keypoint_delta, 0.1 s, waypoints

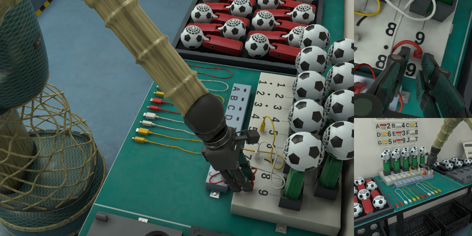R 116 813 556, 39 91 -12, -27 -1 -96, 21. Camera 889, -4 73 69, 100 5 0

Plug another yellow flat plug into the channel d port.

R488472503498501495500500504
